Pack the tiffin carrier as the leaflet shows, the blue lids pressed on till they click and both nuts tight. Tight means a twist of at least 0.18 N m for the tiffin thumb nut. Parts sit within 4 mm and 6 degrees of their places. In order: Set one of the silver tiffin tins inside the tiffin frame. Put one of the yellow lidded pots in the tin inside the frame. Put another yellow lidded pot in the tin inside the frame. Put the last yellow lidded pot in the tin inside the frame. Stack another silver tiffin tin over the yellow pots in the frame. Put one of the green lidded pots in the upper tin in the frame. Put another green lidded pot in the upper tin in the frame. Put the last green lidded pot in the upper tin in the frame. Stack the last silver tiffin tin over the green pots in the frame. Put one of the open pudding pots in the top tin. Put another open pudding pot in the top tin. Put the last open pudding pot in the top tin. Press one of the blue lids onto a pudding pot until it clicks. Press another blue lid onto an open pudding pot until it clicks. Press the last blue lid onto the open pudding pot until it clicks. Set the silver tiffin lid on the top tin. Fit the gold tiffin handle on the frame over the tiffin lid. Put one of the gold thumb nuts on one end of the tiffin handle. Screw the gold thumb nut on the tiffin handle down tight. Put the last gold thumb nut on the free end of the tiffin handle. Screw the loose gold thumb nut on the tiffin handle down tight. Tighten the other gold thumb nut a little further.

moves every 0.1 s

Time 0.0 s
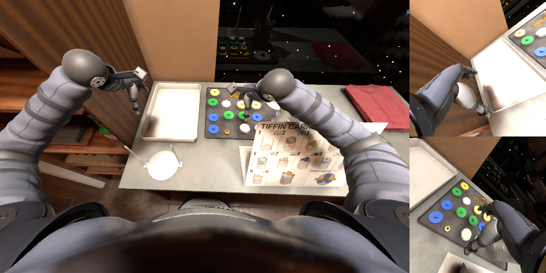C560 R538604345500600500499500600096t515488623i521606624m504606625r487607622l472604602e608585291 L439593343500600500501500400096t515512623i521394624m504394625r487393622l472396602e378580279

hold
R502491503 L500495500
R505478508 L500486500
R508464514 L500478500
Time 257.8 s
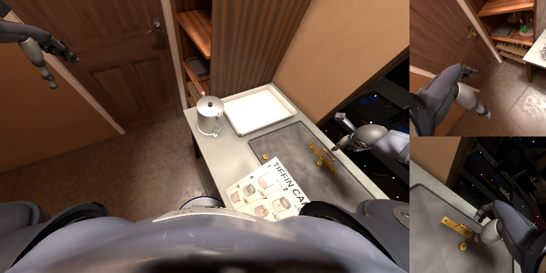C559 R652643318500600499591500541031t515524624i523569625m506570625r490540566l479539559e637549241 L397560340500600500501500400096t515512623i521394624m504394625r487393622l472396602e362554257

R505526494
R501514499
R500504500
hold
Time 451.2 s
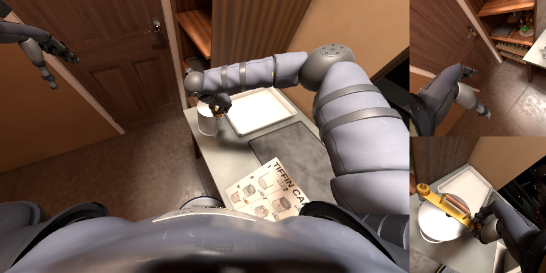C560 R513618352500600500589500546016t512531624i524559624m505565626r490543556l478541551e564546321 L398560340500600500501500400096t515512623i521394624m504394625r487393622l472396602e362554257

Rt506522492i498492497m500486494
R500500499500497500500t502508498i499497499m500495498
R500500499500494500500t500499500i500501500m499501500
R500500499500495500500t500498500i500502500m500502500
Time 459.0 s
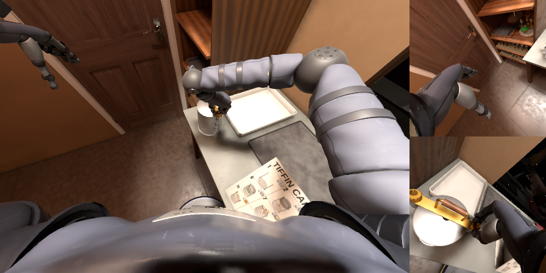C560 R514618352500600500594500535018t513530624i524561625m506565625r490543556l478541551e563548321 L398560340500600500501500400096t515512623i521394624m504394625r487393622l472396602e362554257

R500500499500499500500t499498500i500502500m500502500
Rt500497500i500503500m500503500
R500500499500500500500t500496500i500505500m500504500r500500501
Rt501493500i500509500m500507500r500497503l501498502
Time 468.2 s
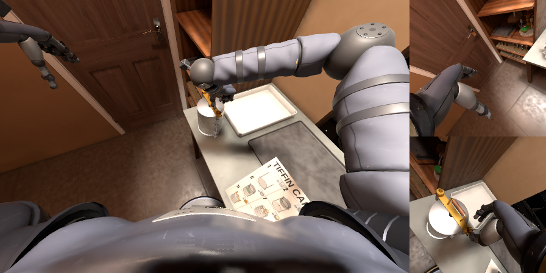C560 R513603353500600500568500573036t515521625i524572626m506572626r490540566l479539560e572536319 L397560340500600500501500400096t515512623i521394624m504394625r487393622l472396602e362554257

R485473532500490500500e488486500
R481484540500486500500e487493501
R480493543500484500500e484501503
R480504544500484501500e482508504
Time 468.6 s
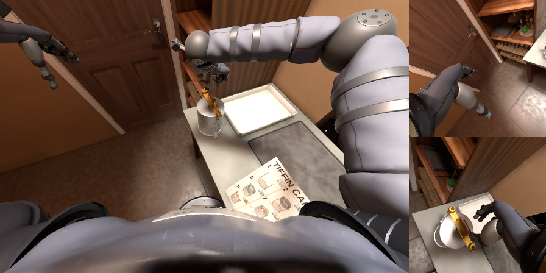C560 R505596369501600499554500584036t515521625i524572626m506572626r490540566l479539560e566533319 L398560340500600500501500400096t515512623i521394624m504394625r487393622l472396602e362554257

R481513543501485501500
R484523536501488500500
R487529527501492500500
R492528516
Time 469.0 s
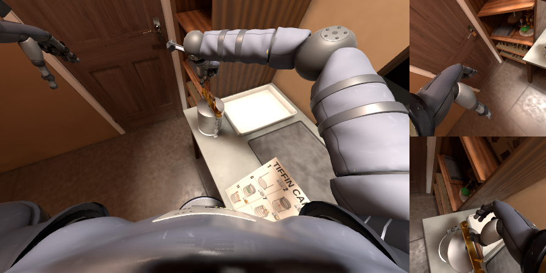C560 R498603384501600499538501592036t515521625i524572626m506572626r490540566l479539560e557540321 L398560340500600500501500400096t515512623i521394624m504394625r487393622l472396602e362554257

R497522507501498501500
R499512502
R501504500
hold
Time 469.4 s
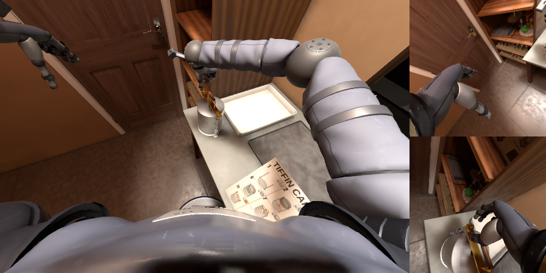C560 R497609386500600499537501593036t515521625i524572626m506572626r490540566l479539560e556544321 L398560340500600500501500400096t515512623i521394624m504394625r487393622l472396602e362554257

hold
hold
hold
hold
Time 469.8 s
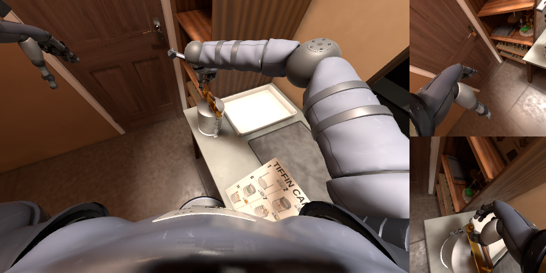C560 R497609386500600500537500593036t515521625i524572626m506572626r490540566l479539560e556544321 L398560340500600500501500400096t515512623i521394624m504394625r487393622l472396602e362554257

hold
hold
R500503501500498500500t500501500i500499500m500499500
R500506501500495500500
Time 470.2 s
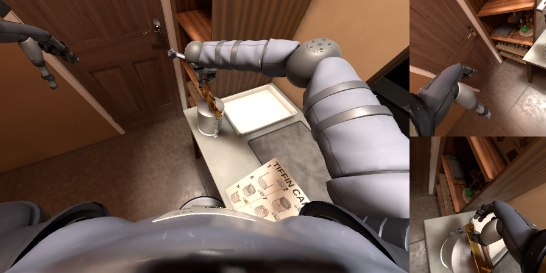C560 R497610387500600500536500593036t515521625i524572626m506572626r490540566l479539560e556544321 L398560340500600500501500400096t515512623i521394624m504394625r487393622l472396602e362554257

R500508501500494500500
R500508501500493500500
R500509501500493500500e503501500
R500511500500495500500
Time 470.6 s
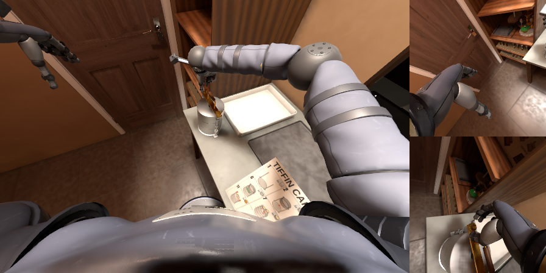C560 R497613387500600499527501596035t515522625i524571626m506571626r490540566l479539560e558546321 L397560340500600500501500400096t515512623i521394624m504394625r487393622l472396602e362554257

R500512500500497500500
R500512500
R501508500
hold
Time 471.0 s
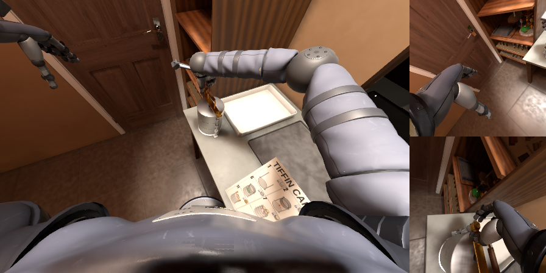C560 R497618387500600499524501597034t515522625i524571626m506571626r490540566l479539560e558548321 L397560340500600500501500400096t515512623i521394624m504394625r487393622l472396602e362554257

hold
hold
Rt500501500i500499500m500499500
Rt500510500i500490500m500490500
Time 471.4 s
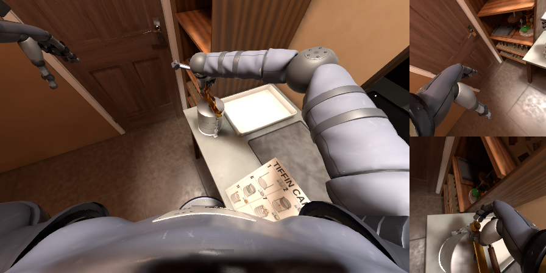C560 R497618387500600499524501597034t515522625i524571626m506571626r490540566l479539560e558548321 L398560340500600500501500400096t515512623i521394624m504394625r487393622l472396602e362554257

Rt500503499i500498499m500498499
Rt501508498i500496499m500496498r500500499l500500499
Rt500504500i500494500m500499500r500499500l500499500
Rt500502501i500497501m500501501r500500501
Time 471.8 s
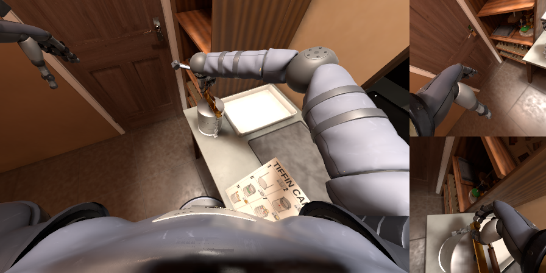C560 R497618387500600499524501597022t515529624i524565625m506567625r490540565l479539559e558548321 L398560340500600500501500400096t515512623i521394624m504394625r487393622l472396602e362554257

Rt500496501i500496501r500500501l500500501
Rt500503499i499499499m500499499
Rt501508497i499497498m500496498r500500497l501501498
Rt501511497i499496498m500494498
Rt500506499i500497499m500497500r500500497
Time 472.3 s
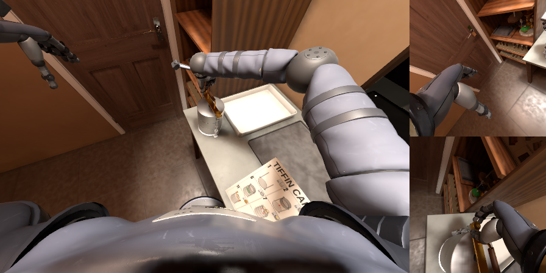C560 R497618387500600499524501597020t515530624i524564625m506566625r490540564l479539558e558548321 L398560340500600500501500400096t515512623i521394624m504394625r487393622l472396602e362554257

Rt500506499m500497499r500500497l501500497
Ri499496499r500500497
Rt500507498i499495499m500495499
Rr500500497l500500498
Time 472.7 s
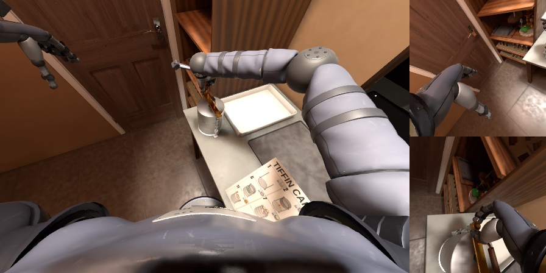C560 R497618387500600499524501597020t515530624i524563625m506565625r490540561l479539555e558548321 L398560340500600500501500400096t515512623i521394624m504394625r487393622l472396602e362554257

hold
hold
Rt500508498r500501497l500501498
hold
hold
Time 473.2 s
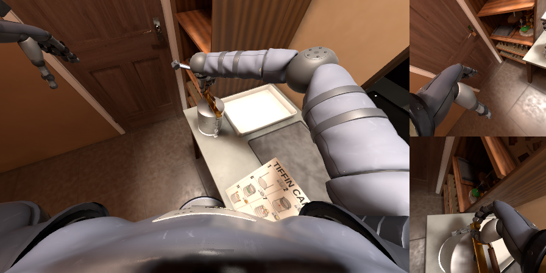C560 R497618387500600499524501597019t515530624i524563625m507565625r490541558l479540553e558548321 L398560340500600500501500400096t515512623i521394624m504394625r487393622l472396602e362554257

Rr500501499l500501499
hold
hold
Rr499501499l500501499
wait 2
Rt501510498i499495499m499494498r500501500
Rt502518494i499491497m499491496r500501501l501499501
R500500500500503500500t502522492i498489496m499489495
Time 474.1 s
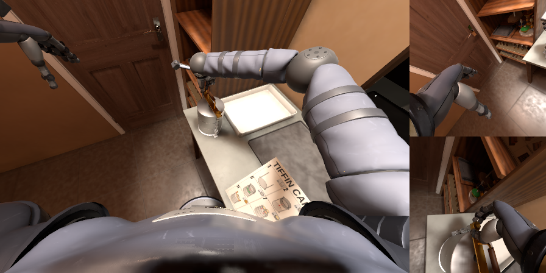C560 R497618387500600499524501597018t515531624i524562625m506565625r490543556l478542551e558548321 L398560340500600500501500400096t515512623i521394624m504394625r487393622l472396602e362554257

R500500500500506500500t502522492
R500500500500508500500t502522492i498489497m500488495r500500499l500500499
R501499500500508500500t503525490i498488496m500486494
R501499500500508500500t504528488i498486495m500484493
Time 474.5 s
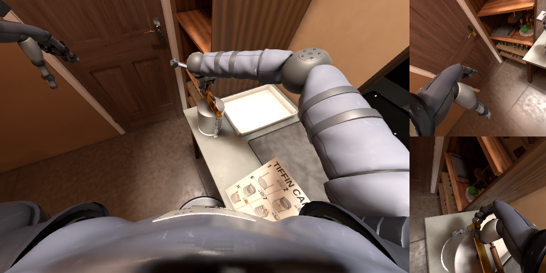C560 R497618387500600499535501594017t514531624i524561625m506565625r490543556l478541551e555549321 L398560340500600500501500400096t515512623i521394624m504394625r487393622l472396602e362554257

R501500500500508500500t505531486i497485494m499483492
R501500500500509500500
R501500500500509500500t506531487i497486495
R501499500500508500500
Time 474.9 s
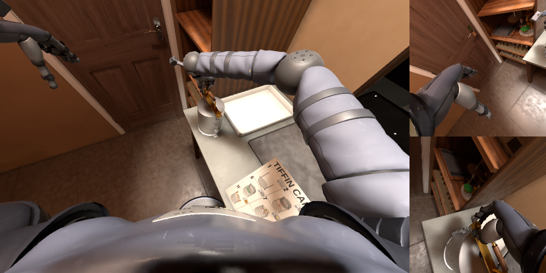C560 R497618387500600500546500589016t512532624i524561625m505565625r490543556l478541551e552549321 L398560340500600500501500400096t515512623i521394624m504394625r487393622l472396602e362554257

R501500500500508500500
R501500500500508500500
R501499499500508500500t510531487
R501500499500508500500
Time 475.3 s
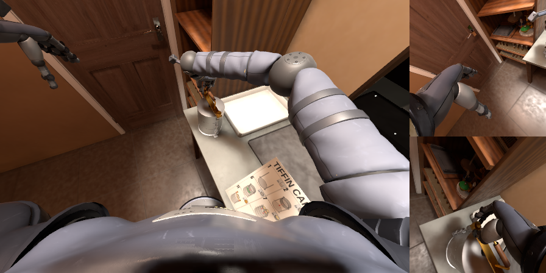C560 R497618387500600500556500583016t511532623i524561625m505565625r490543556l478541551e549550321 L398560340500600500501500400096t515512623i521394624m504394625r487393622l472396602e362554257

R501500500500508500500
hold
hold
R501500499500501500500t512530487
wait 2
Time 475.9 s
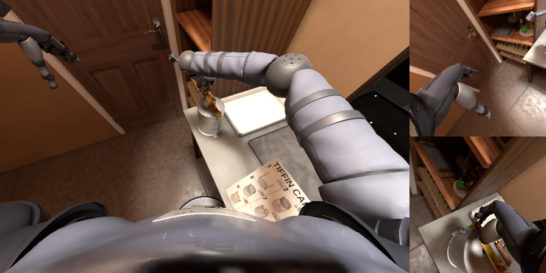C560 R497618387500600500560500580016t511532623i524560625m505565625r490543556l478541551e547551321 L398560340500600500501500400096t515512623i521394624m504394625r487393622l472396602e362554257

R501499499500497500500t507516496i498493498m501491497
R501499499500494500500t499500500i500499500m500499500
R501500499500495500500t500499500i500501500m500501500
Rt500498500i500503500m499503500
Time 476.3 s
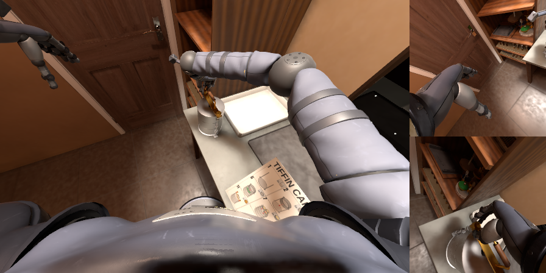C560 R497618387500600500555500583019t510530624i525562625m505566625r490543556l478541551e548551321 L398560340500600500501500400096t515512623i521394624m504394625r487393622l472396602e362554257

R500500499t500497500i500504500m499504500
Rt501492500i500508500m500507500r500499502l500499501
Rt503493500i499508500m501505500r500497503l501498505
Ri499506500m502501500r500498506l500499504
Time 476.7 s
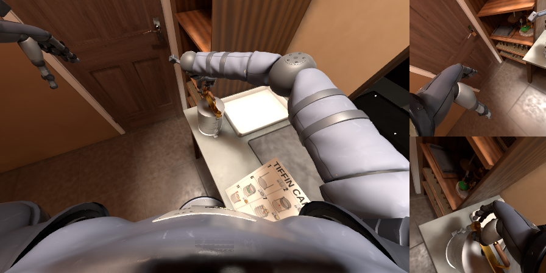C560 R497618387500600500555500584030t511525624i525568625m505571625r490542557l478541551e549551321 L398560340500600500501500400096t515512623i521394624m504394625r487393622l472396602e362554257

Rt503499500i499502500r500499504l501498504
Rl501499504
Rr500500502l501499504
Rr500500502l500501503
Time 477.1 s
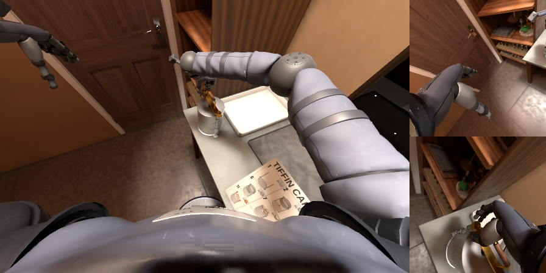C560 R497618387500600500555500584034t514522624i524571625m506571625r490540562l479539558e548551321 L398560340500600500501500400096t515512623i521394624m504394625r487393622l472396602e362554257

Rr500500502l500500502
R500500500500499500500r500500502l500500501
R501500500500496500500r500500502
R501499500500493500500r500500502
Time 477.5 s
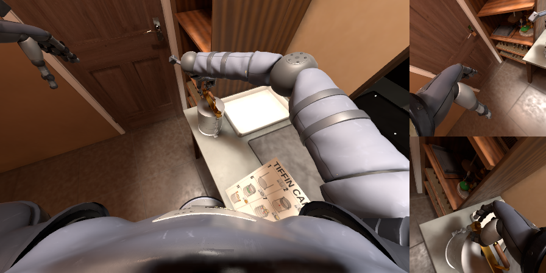C560 R497618387500600500552500586034t514522624i524571625m506571625r490540565l478539560e549551321 L398560340500600500501500400096t515512623i521394624m504394625r487393622l472396602e362554257

R501499500500489500500
R501499500500486500500
R501500500500485500500
R501500500500486500500
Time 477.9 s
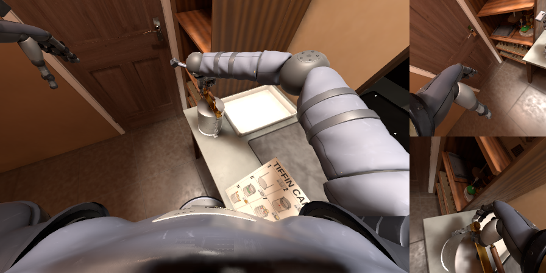C560 R497618387500600500536500593034t514522624i524571625m506571625r490540566l478539560e555550321 L398560340500600500501500400096t515512623i521394624m504394625r487393622l472396602e362554257

R500500500500489500500
R500499500500493501500
hold
R501500500500499500500
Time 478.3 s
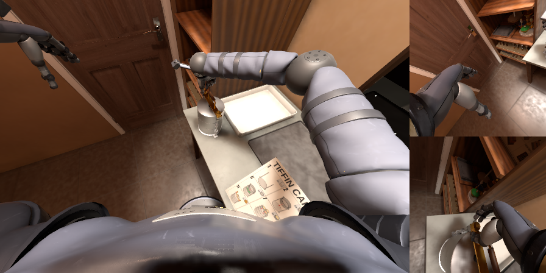C560 R497618387500600500525500597034t514522624i524571625m506571625r490540566l478539560e558550321 L397560340500600500501500400096t515512623i521394624m504394625r487393622l472396602e362554257

hold
hold
hold
Rt501505500i500494500m500494500
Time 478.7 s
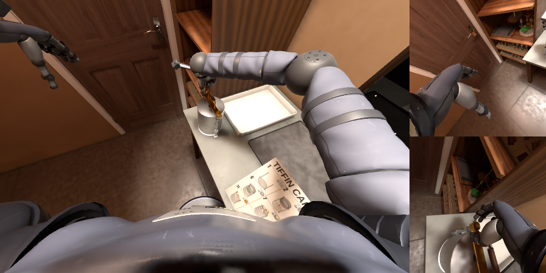C560 R498618387500600500525500597034t514523624i524571625m506571625r490540566l478539560e558550321 L398560340500600500501500400096t515512623i521394624m504394625r487393622l472396602e362554257

Rt501511500i500488500m500488500
hold
Rt500501500i500499500m500499500
Rt500504499i499501499m500499498r500500498l500501499
Rt501510497i499498498m500497497r500500497l501500497
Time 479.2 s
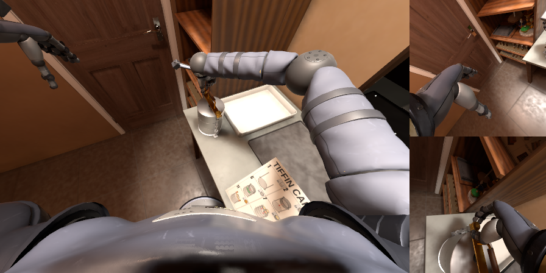C560 R498618387500600500525500597021t515528624i523564625m506565625r490540565l478539559e558550321 L398560340500600500501500400096t515512623i521394624m504394625r487393622l472396602e362554257

Ri499496498m500495497l501501497
Rt501512497i500494499m499493498r500500497
Rt501510497r500500497l501501498
Rt500507499i500496500m500495499l500500498
Rt500507498i499497499r500500497l500500498
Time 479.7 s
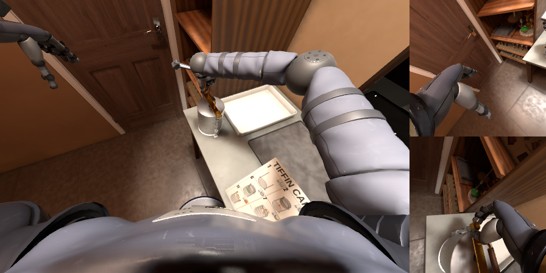C560 R498618387500600500525500597019t515530624i524563625m506564625r490540561l479540555e558550321 L398560340500600500501500400096t515512623i521394624m504394625r487393622l472396602e362554257

Rl500500498
Rr500501497l500501498
hold
Rl500501498
Rr500501498
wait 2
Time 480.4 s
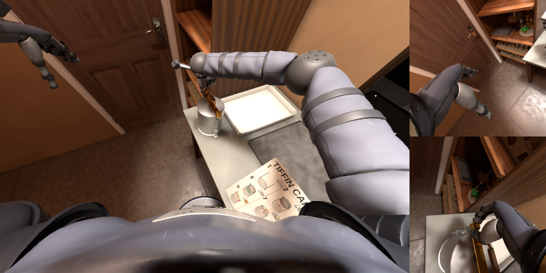C560 R498618387500600500525500597020t515529624i523563625m507564625r490542556l478542551e558550321 L398560340500600500501500400096t515512623i521394624m504394625r487393622l472396602e362554257

Rr499502499l500501499
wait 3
Rt500510498i500496499m499494498r500500501
R500500499500501500500t501518495i499492498m499490496l501499501
R500500499500503500500t502522493i499490497m499488495
R500500500500506500500
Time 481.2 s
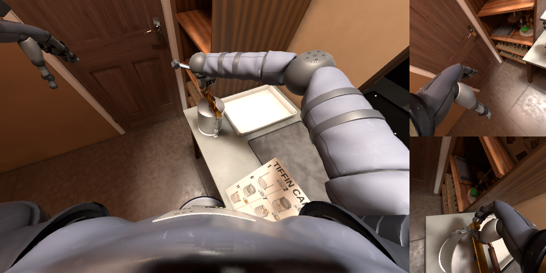C560 R498618387500600500528500596018t515531624i524562625m506564625r490543557l478541551e558550321 L398560340500600500501500400096t515512623i521394624m504394625r487393622l472396602e362554257

R500500500500508500500t502522492i498489496m500487494r500500499
R500499500500508500500m500487495l500501499
R500499500500508500500i498490497
R500500500500508500500
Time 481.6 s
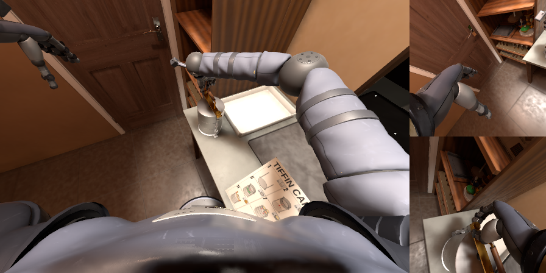C560 R497618387500600500539500592018t514530624i524561625m507564625r490543556l478542551e555550321 L398560340500600500501500400096t515512623i521394624m504394625r487393622l472396602e362554257

R500500500500508500500e490498500
R500500500500508500500t504524491i498490496m499486494
R501500500500508500500t506527490i497488496m499484493
R501500500500508500500t507530487i497487495m499482492
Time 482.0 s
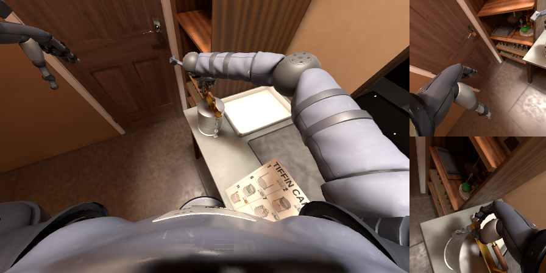C560 R498618387500600500549500587017t512531624i524561625m507564625r490543556l478542551e551551321 L398561340500600500501500400096t515512623i521394624m504394625r487393622l472396602e362554257

R501500500500508500500t508532487i497486495
R501500499500508500500t509532486m498481492
R501500499500508500500
R501500499499508500500
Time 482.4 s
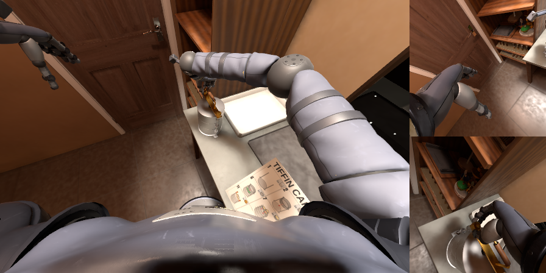C560 R497618387500600500559500581016t510532623i524560625m506564626r490543556l478542551e548552321 L398561340500600500501500400096t515512623i521394624m504394625r487393622l472396602e362554257

Rt511530487
R501500499500502500500
Rt512528488i497488495m500482491
hold
Rt512527489m499483492
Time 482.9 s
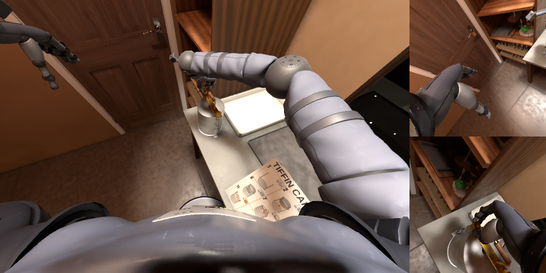C560 R497618387500600500561500579017t511531623i524561625m507564625r490543556l478542551e546552321 L398561340500600500501500400096t515512623i521394624m504394625r487393622l472396602e362554257

hold
Rt510522492i498491497m499487494
Rt504508498i500497499m501495498
Rt500499500i500501500m501501500
Rt500498500i500502500m501502500
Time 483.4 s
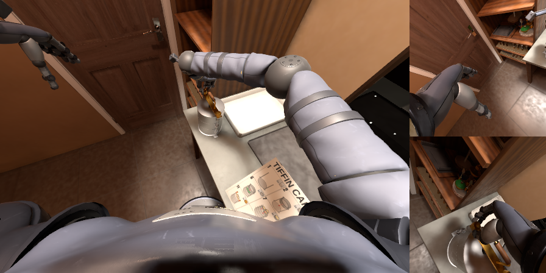C560 R497618387500600500561500579019t510530624i524562625m506565626r490543556l478542551e546552321 L398561340500600500501500400096t515512623i521394624m504394625r487393622l472396602e362554257

Rt500497500i499503500m501503500
Rt501496500i500504500m501504500
Rt503493500i500508500m500506500r500498504l500498503
Rt503494501i500508500m499503500r500499504l500499503
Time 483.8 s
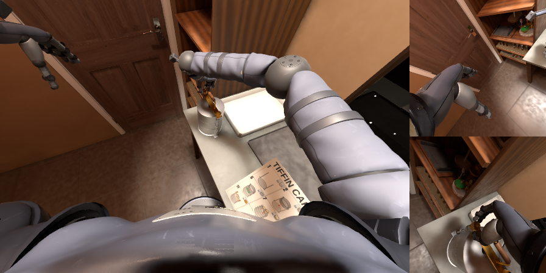C560 R498618387500600500561500579028t511526624i524567625m507570626r490542556l478542551e546552321 L398561340500600500501500400096t515512623i521394624m504394625r487393622l472396602e362554257

Rt503497501i500505501r500498507l501498506
Rl501499503
Ri500499500r500500504l501498504
Rt501500500r500500502
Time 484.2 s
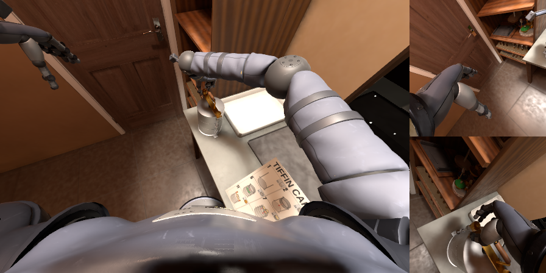C560 R497618387500600500561500579034t514522625i524571626m506571626r490541563l479539557e546552321 L398561340500600500501500400096t515512623i521394624m504394625r487393622l472396602e362554257

Rr500500502l500499502
Rr500500502l500500502
Rr500500502
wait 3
R501499500500496500500
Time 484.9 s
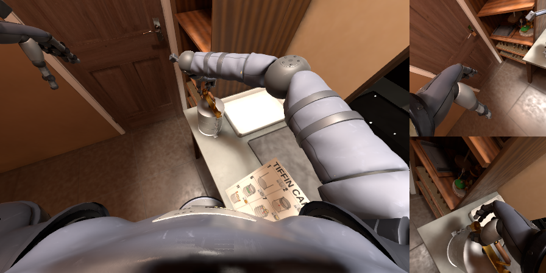C560 R497618387500600500561500579034t515522625i524571625m506571626r490541566l478539559e546552321 L398561340500600500501500400096t515512623i521394624m504394625r487393622l472396602e362554257

R501499500500492500500
R501500500500487500500
R501500500500484500500
R500499500500482500500
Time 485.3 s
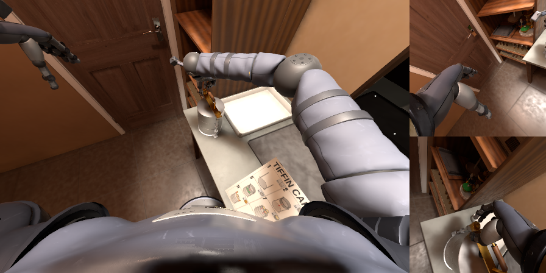C560 R498618387500600500544500590034t515522625i524571625m506571626r490541566l478539559e552551321 L398561340500600500501500400096t515512623i521394624m504394625r487393622l472396602e362554257

R500499500500483500500
R500500500500487500500
R500500499500491500500
hold
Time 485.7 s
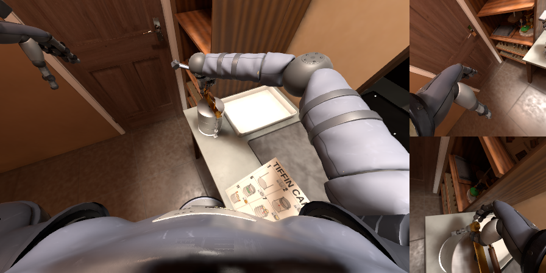C560 R498618387501600499527500596034t515522625i524571625m506571626r490541566l478539559e557551321 L397561340500600500501500400096t515512623i521394624m504394625r487393622l472396602e362554257

hold
hold
Rt500509500i500492500m500491500
Rt500512500i500489500m500487500
Rt500512500i500488500m500488500
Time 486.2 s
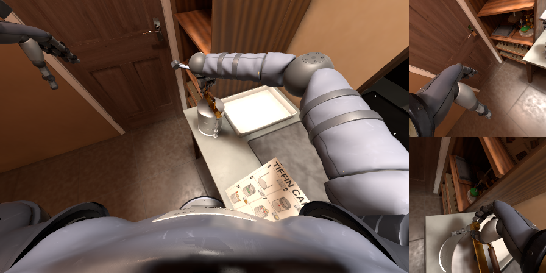C560 R498618387500600500527500596020t515529625i524563626m506565627r490541566l478539559e558551321 L398561340500600500501500400096t515512623i521394624m504394625r487393622l472396602e362554257

Rt501502499i499501500m500499499
R500500500500499500500t501506497i499501499m500498497r500500498l501501498
Rt501512495i499499498m500496496r500500497
Ri499497498l501500497
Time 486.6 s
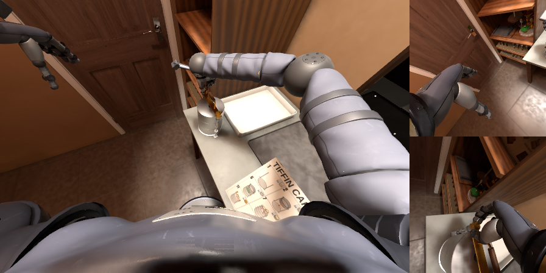C560 R497618387501600499527500596020t515530624i523564625m506565625r490541565l479540558e558551321 L398561340500600500501500400096t515512623i521394624m504394625r487393622l472396602e362554257

R501499500t501512497i499495499m500493498r500500497l501500497
Rt500509498i500496499r500500497
Rt500507499i500497500m500494499l500500498
Rr500500497l500500498
Rt500508498l500500498
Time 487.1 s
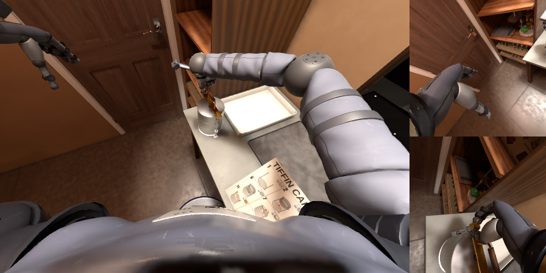C560 R498618387500600500527500596020t515529624i524563625m507565626r490540561l479539554e558551321 L398561340500600500501500400096t515512623i521394624m504394625r487393622l472396602e362554257

Rr500501497l500501498
hold
hold
Rm499495498r500501498l500501499
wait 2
Rr499501499l500501499
hold
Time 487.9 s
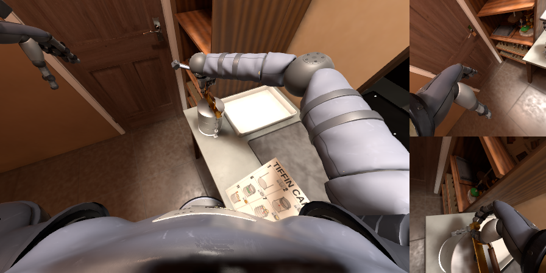C560 R498618387500600500527500596020t515530624i524563625m506565626r490542557l478541552e558551321 L398561340500600500501500400096t515512623i521394624m504394625r487393622l472396602e362554257

hold
Rt500515495i499495498m500492496r500500501l500500501
R500500500500501500500t501524491i498490496m500487494
R501500500500504500500t502527489i498489496m500486493
R501499500500506500500t502527490i499489497m500485494r500501499l501500500
